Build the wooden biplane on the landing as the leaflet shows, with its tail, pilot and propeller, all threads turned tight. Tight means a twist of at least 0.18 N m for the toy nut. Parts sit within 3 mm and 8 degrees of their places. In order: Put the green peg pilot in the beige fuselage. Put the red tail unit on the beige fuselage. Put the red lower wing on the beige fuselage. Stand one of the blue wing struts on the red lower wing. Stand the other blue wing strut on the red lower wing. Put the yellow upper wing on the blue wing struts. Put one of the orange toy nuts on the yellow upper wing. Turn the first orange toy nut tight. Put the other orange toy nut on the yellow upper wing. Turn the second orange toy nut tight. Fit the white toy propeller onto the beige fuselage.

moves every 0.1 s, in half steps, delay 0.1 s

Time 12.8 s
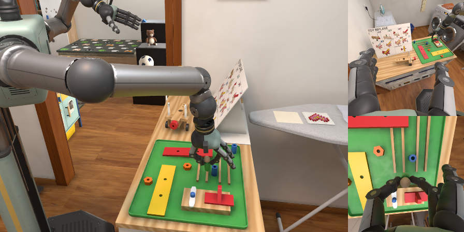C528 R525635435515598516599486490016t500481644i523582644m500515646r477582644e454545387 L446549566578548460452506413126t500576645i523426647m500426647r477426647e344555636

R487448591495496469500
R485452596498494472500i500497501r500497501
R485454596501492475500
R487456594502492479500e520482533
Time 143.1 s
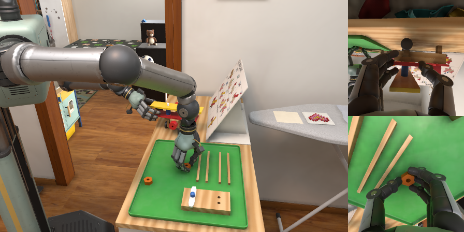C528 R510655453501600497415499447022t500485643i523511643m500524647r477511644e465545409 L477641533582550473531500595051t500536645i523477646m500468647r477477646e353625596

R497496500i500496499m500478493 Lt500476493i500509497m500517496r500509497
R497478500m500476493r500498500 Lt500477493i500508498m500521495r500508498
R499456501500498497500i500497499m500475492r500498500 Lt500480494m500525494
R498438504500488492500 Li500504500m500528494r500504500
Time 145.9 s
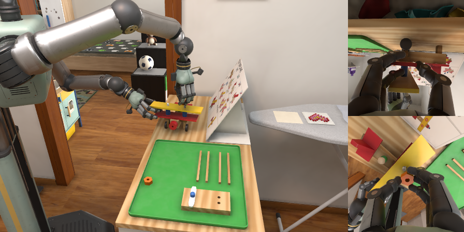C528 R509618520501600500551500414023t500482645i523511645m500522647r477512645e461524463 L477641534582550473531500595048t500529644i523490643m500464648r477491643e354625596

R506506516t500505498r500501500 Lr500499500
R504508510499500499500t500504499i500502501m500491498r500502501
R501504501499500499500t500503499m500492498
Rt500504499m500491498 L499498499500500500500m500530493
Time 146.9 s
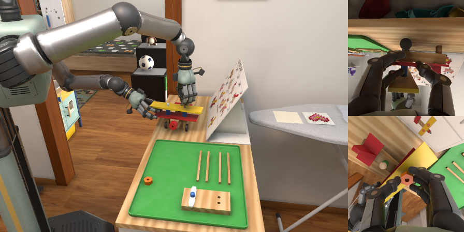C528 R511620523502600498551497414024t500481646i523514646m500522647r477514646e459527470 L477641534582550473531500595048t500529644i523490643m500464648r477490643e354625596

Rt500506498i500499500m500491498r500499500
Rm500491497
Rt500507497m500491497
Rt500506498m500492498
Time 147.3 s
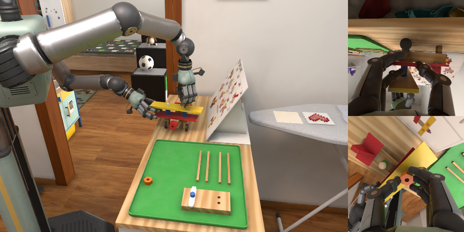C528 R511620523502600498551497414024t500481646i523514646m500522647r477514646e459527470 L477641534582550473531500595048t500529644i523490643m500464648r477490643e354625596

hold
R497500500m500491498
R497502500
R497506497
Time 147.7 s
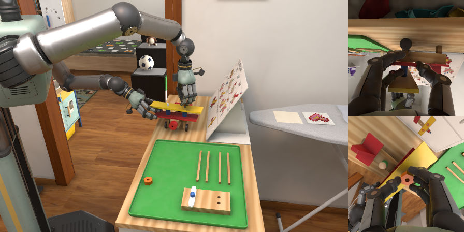C528 R511620523502600498551497414024t500481645i523513646m500522647r477513646e459527470 L477641534582550473531500595048t500529644i523490643m500464648r477490643e354625596

R497510497
R497510497
R497508497
hold
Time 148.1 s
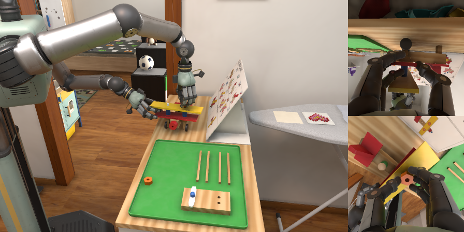C528 R511622523502600498551497414023t500481645i523513646m500522647r477513646e460528470 L477641534582550473531500595048t500529644i523490643m500464648r477490643e354625596

R497500497t500505499m500492498
R497498497t500504499
hold
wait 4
R499500499500546500500i500501500m500493498r500501500
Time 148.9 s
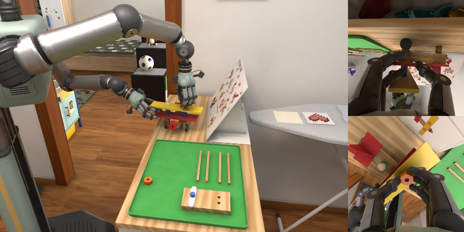C528 R511623523502600497551497414024t500481646i523513646m500522647r477513646e460528470 L477641534582550473531500595048t500529644i523490643m500464648r477490643e354625596

R500500497500590500500
R500500497501606499500t500504499m500494498
R502498496500606497500
R502500496499604499500t500505498m500492498 Lt500482495m500530492
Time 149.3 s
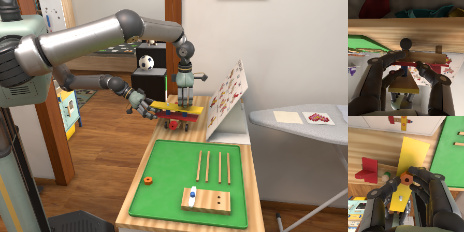C528 R511623523502600498491498400024t500481646i523514646m500522647r477514646e461532470 L477641534582550473531500595048t500529644i523490643m500464648r477491643e354625596

R502500496500606500500t500506498i500499500m500491498r500499500e498516515
R502498496500604500500e497504508
R500498494499606499500t500507497e497504508
R500500494499606499500t500507498m500491498e497504508
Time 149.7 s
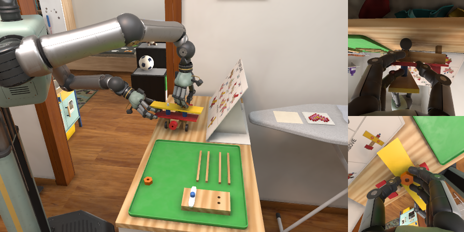C528 R511623523502600497423500436024t500481645i523514646m500522647r477514646e461535470 L477641534582550473531500595048t500529644i523490643m500464648r477491643e354625596

R500498494501606499500t500506499m500492498
R500498494501606499500t500505499e500506506
R499500493500606500500e497500508
R497498494499604499500t500503499i500501500m500492498r500501500e497498506
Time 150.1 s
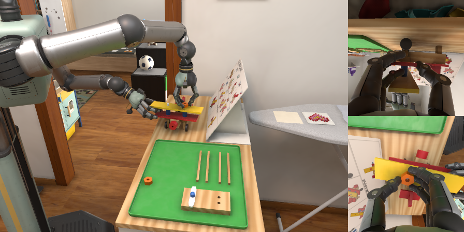C528 R512623523502600497401502512024t500482646i523513646m500523648r477513646e462535470 L477641534582550473531500595048t500529644i523490643m500464648r477491643e354625596

R497498494499604499500t500502499m500493498e499500501
R497500494499606499500i500502500r500502500e498504504
R497500494501604499500m500494498e501506501
R496498496501606499500e501504501
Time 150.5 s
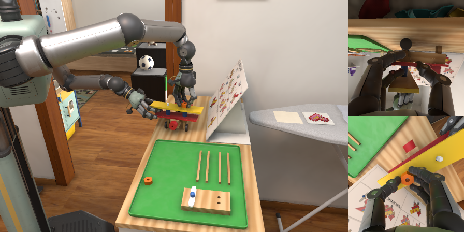C528 R512623522502600497438504579024t500481646i523515646m500523647r477515646e461535470 L477641534582550473531500595048t500529644i523490643m500464648r477491643e354625596

R496498496500606500500t500505498i500499500m500491498r500499500e498504507
R496500496499606499500t500508497i500497499m500489497r500497499e498504504
R496498496499604499500t500509497i500496499m500488497e498502504
R497498497501608499500r500497499e500502503
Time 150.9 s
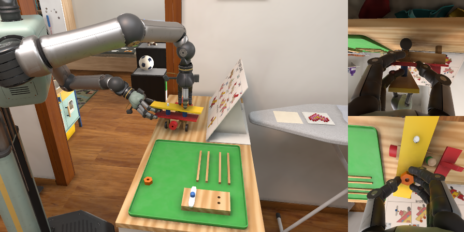C528 R511623522502600497513503599023t500482645i523514646m500523647r477514646e462535469 L477641534582550473531501595048t500529644i523490643m500464648r477491643e354625596

R496498498501604499500t500508497i500499500e500502503
R496498498499604499500m500491498r500499500e497502508
R497498497499604499500t500505498m500493498r500501500
R496498498500604500500t500502499m500498499r500501500e500508503
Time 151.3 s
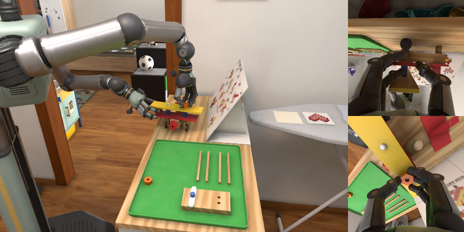C528 R511623522502600497580500560023t500482645i523512645m500522647r477512645e462534469 L477641534582550473531500595048t500529644i523490643m500464648r477491643e354625596

R497498497501596499500t500499500m500501500
R497498497500560500500i500501500r500501500
R497500497500522500500m500501500r500501500
Rt500500499i500502500m500501500r500502500
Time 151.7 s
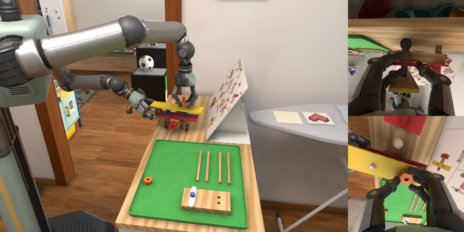C528 R511623522502600497600499508027t500479646i523512645m500524647r477513645e462536468 L477641534582550473531500595048t500529644i523490643m500464648r477491643e354625596

Rt500498500i500504500m500503500r500504500
Rt500493500i500510501m500506500r500509501
Rt500489499i500513501m500508499r500512501
Rt500492499i500511501m500505499r500511501
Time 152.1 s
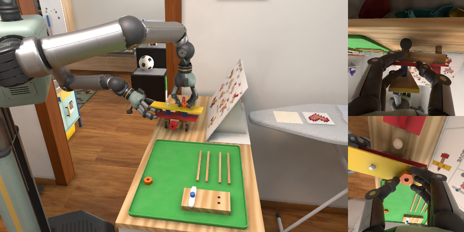C528 R511623523502600497600498508034t500476645i523519646m500528647r477519646e462536468 L477641534582550473531500595048t500529644i523490643m500464648r477491643e354625596

R497498497m500502499
R497498497500490500500t500499500m500499500
R497498497500452500500i500502500m500498500e494488508
R497498497500414500500m500497500
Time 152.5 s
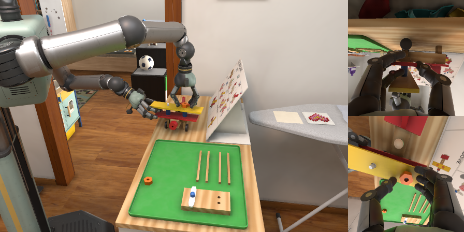C528 R511623523502600497599499515043t500470645i523527647m500531646r477527646e462536469 L477641534582550473531500595048t500529644i523490643m500464648r477491643e354625596

R496498498501396501500
R496498498501394501500
R497498497500392500500
R499498496500394500500
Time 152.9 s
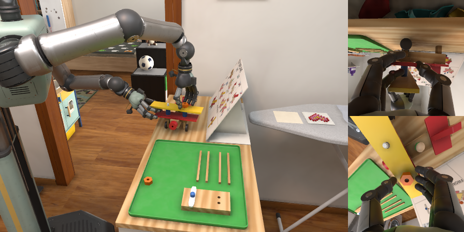C528 R511623523502600497560501580041t500470645i523528647m500528647r477527646e461531469 L477641534582550473531500595048t500529644i523490643m500464648r477491643e354625596

R500498497501396501500e497502508
R500498497501394501500e501512507
R500500497500394500500e500510508
R500498497500396500500e497504508
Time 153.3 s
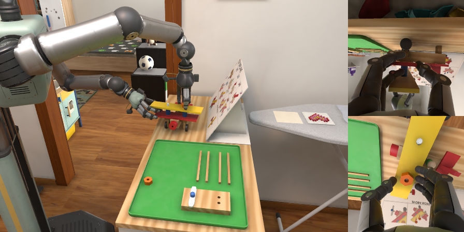C528 R511623522502600497483503599041t500470645i523528647m500528647r477527646e460530470 L477641534582550473531500595048t500529644i523490643m500464648r477491643e354625596

R499498499500396500500e498508510
R497498500500392500500e498508510
R497498500500394500500e498508510
R499498499500392500500
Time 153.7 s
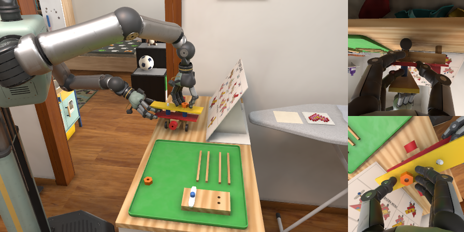C528 R511623523502600497418503557041t500470645i523528647m500528647r477527646e460530470 L477641534582550473531500595048t500529644i523490643m500464648r477491643e354625596

R499498499501394501500e498504507
R497498500501394501500e498508510 Lt500483495m500530491
R497500500500394500500e498508510
R496498501500392500500e498508510
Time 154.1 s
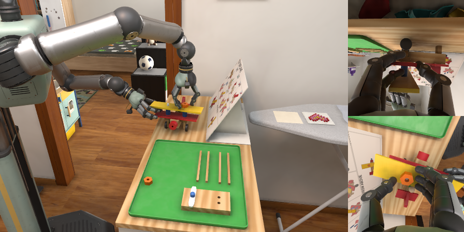C528 R512623523502600497402501481041t500470645i523528647m500528647r477527646e460530471 L477641534582550473531500595048t500529644i523490643m500464648r477491643e354625596

R494498500500392500500e500508506
R496498498500392500500e498504507
R497496497501394501500e500506506
R496498498501394501500
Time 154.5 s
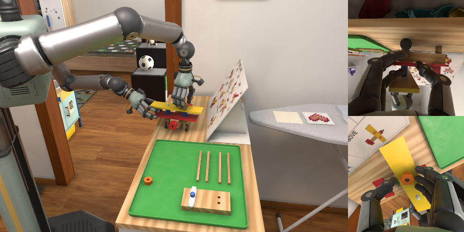C528 R511623524502600497447499415041t500470645i523528647m500528647r477527646e460530471 L477641534582550473531500595048t500529644i523490643m500464647r477491643e354625596

R496500498500396500500e498504504
R496496498500392500500t500502500i500498500m500498500r500499500e498506507
R494498497501394501500t500505500i500494500m500495500r500495500e500504503
R497498497501404501500t500509500i500491500m500491500r500492500
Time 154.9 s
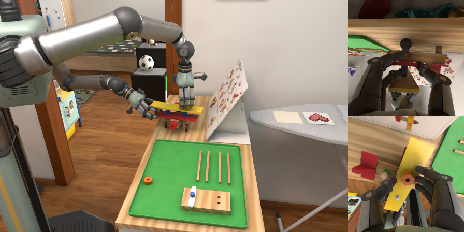C528 R511623524502600497524497403039t500471645i523527647m500527647r477527646e460530471 L477641534582550473531500595048t500530644i523490643m500464647r477491643e354625596

R497500497500444500500t500511500i500490500m500501500r500490500
R496498498500480500500t500502499i500500499m500500499r500501500
Rt500506497i500499498m500496498r500500499
Rt500518493i500490497m500485497r500491497
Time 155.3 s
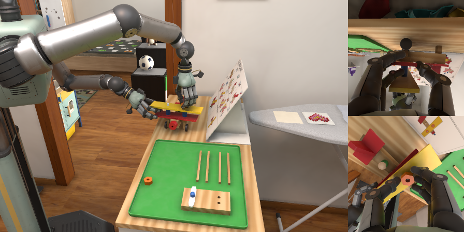C528 R511623524502600497557497418029t500479644i523520646m500526646r477521646e459528471 L477641534582550473531500595048t500530644i523490643m500464647r477491643e354625596

Rt500522491i500487496m500483496r500487496
R497498497501514499500i500489497m500484496
R500498497501554499500t500516493i500495499m500482495r500494499
R502498496500592500500t500510496i500501501m500483496r500500501
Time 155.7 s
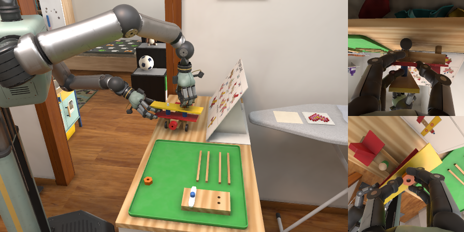C528 R511623524502600498548497413023t500485643i523509642m500525647r477511643e459528471 L477641534582550473531500595048t500530644i523490643m500464647r477491643e354625596

R502498496500604500500t500511495i500501501m500482495
R502498496499608499500t500514494i500500501m500481494r500498499
R499500496499606499500t500516493i500498500m500480494r500497499
R499498496501606499500t500517493i500497499e503516503
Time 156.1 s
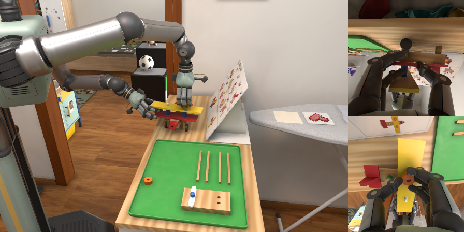C528 R511623524502600497473498404023t500484643i523509644m500525647r477511644e461534471 L477641534582550473531500595048t500530644i523490643m500464647r477491643e354625596

R496498496501606499500t500517492m500478493r500496499e500504503
R496500496500606500500i500498499e498504504
R497500497500606500500e497504508
R497500497500606500500t500516493m500478494r500499500e497502508
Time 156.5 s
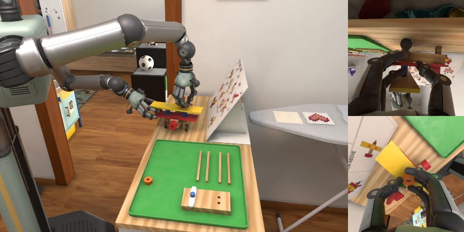C528 R512623523502600497412500453022t500485643i523506643m500525647r477509643e461535471 L477641534582550473531500595048t500530644i523490643m500464647r477491643e354625596

R494500497499606499500e498504504
R494500497500608497500e500506506
R494500497501606499500t500514494i500501501m500479494r500500501e500506506
R494500497501606499500r500501500e500504503
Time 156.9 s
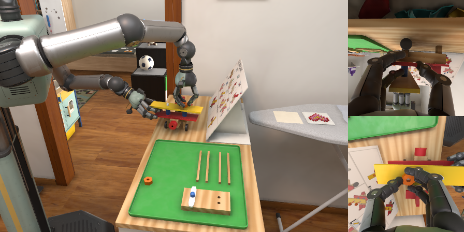C528 R512623523502600497405503531023t500485643i523506643m500525647r477509644e461535471 L477641534582550473531500595048t500530644i523490643m500464647r477491643e353625596

R496500498501604499500t500513495i500502501m500480494r500501500e500504503
R494500500500604500500t500512495m500481494e497500508
R494500500499606499500r500502501
R494500500500606497500t500512496i500501501m500482495e500506506
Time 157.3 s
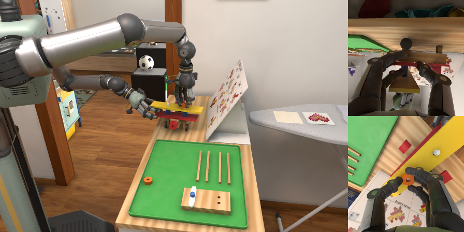C528 R511623522501600497456503590023t500484644i523508644m500524647r477510644e461535470 L477641534582550473531500595048t500530644i523490643m500465647r477491643e354625596

R496500498501606499500t500511496e500500500
R496500498500606500500i500501500m500483495e497502508
R497500500499606499500t500511496i500501500m500484496e497506508
R497500500499606499500t500510496i500502500m500485496r500501500e498506504
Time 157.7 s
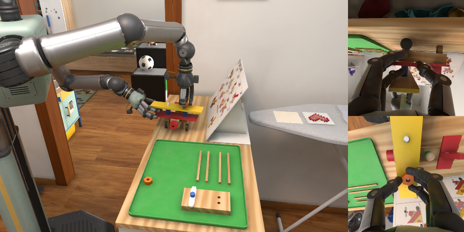C528 R511623523501600497534502594023t500483644i523509644m500524647r477511645e462535470 L477641534582550473531500595048t500530644i523490643m500465647r477491643e354625596

R496500498501606499500t500509497e500504506
R499500499500606500500t500506498i500501500m500490498e498506504
R499500499499606499500t500501500i500499500m500498500r500499500e498510507
R500500497499594499500t500500499i500499500m500501500r500499500
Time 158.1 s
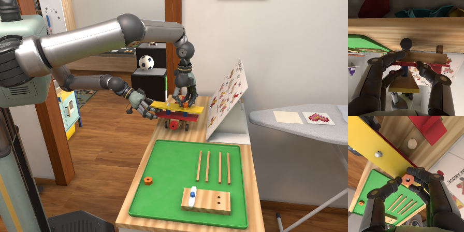C528 R510623523501600498591500542024t500483644i523510644m500524648r477512645e462535469 L477641534582550473531501595048t500530644i523490643m500465647r477491643e354625596

R499500496500556500500t500500499i500500499r500501500
Rt500500499i500501500m500501500
Ri500502500m500501500r500502500
Rt500497500i500504500m500504499r500504500
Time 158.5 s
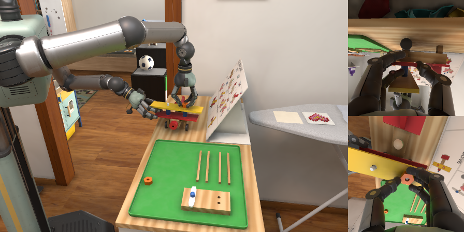C528 R510624523501600497600499508028t500480644i523510644m500526648r477512645e462537470 L477641534582550473531500595048t500530644i523490643m500465647r477491643e354625596

Rt500493500i500512501m500507499r500511501
Rt500489500i500515502m500507499r500513501
Ri500513502m500503499r500511501
Rt500495501r500507501
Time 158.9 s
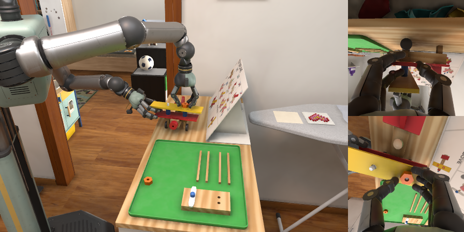C528 R511624523501600497600499508041t500473644i523522645m500532647r477523646e462537470 L477641534582550473531500595048t500530644i523490643m500465647r477491643e353625596

R497498497500488500500i500504501m500498500
R497498497500448500500m500497501
R497498497500410500500t500501500m500497500
R496498496500396500500e493476504
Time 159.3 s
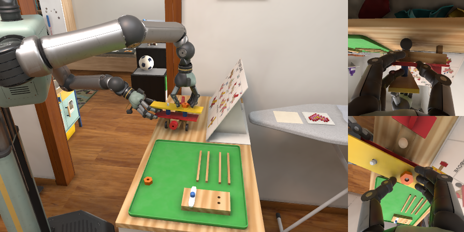C528 R511624523502600497594500534043t500470645i523527646m500530647r477527646e462536470 L477641534582550473531500595048t500530644i523490643m500465647r477491643e353625596

R496500496501392501500
R499498496501394501500m500499500
R500498497501396501500e495496507
R500498497500394500500
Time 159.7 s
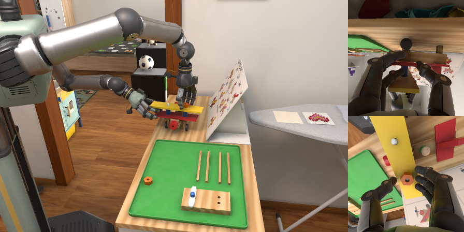C528 R511624523502600497540502592041t500470645i523527647m500528646r477527646e460531470 L477641534582550473531500595048t500530644i523490643m500465647r477491643e353625596

R500500497500394500500e498508507
R500498497500394500500
R499500499501394501500e498508507
R499496499501394501500e500510506
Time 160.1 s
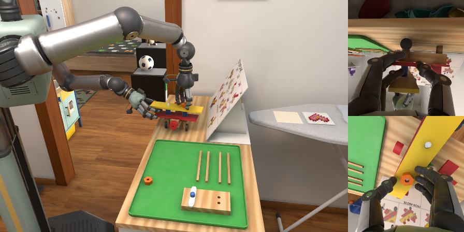C528 R512624523502600497462504592040t500470645i523527647m500528646r477527646e460530471 L477641534582550473531500595048t500530644i523490643m500465647r477491643e353625596

R497500497500396500500e500510508
R500498497500392500500e498508510
R499498499500392500500e498508510
R500498500500392500500e497506511
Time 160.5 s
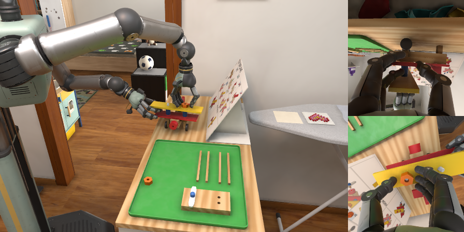C528 R512624523502600497407503537040t500470645i523527647m500528646r477527646e460531471 L477641534582550473531500595048t500530644i523490643m500465647r477491643e354625596

R497500500500392500500e497504508
R496498498501394501500e498504507
R496498498501396501500e500506506
R499498499500394500500e498506507 Lt500482496m500530491
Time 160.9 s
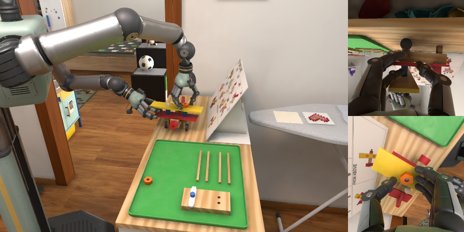C528 R512624524502600497409501458040t500470645i523527647m500528646r477527646e460531472 L477641534582550473531500595048t500530644i523490643m500464647r477491643e354625596

R497500497500394500500e498506507
R496498498501392501500e500508506
R496498498501394501500e498502504
R497498497500394500500e498504504
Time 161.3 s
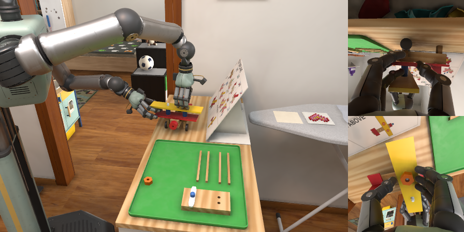C528 R511624524502600498468498405040t500470645i523527647m500528646r477527646e460531472 L477641534582550473531500595048t500530645i523490643m500465647r477491643e354625596

R496498498500394500500t500503500i500498500m500498500r500498500
R496498498501394501500t500506500i500494500m500494500r500494500e498502504
R494498497501406501500t500509500i500491500m500491500r500491500
R496500496500448500500t500505500i500497500m500499500r500497500
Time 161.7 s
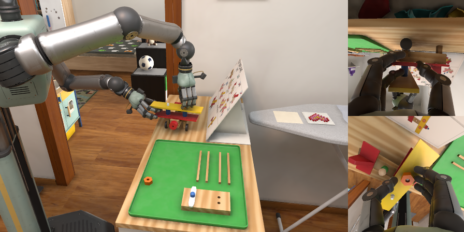C528 R511624524502600498544497410035t500473645i523524647m500526647r477524646e459530472 L477641534582550473531500595048t500530645i523490643m500465647r477491643e353625596

R497498497500484500500t500505498i500500499m500498499r500500499
R496498498500498500500t500511495i500497498m500495498r500497498
Rt500518492i500492497m500490497r500492497
R499498499500514500500t500513494i500494498m500492497r500494498
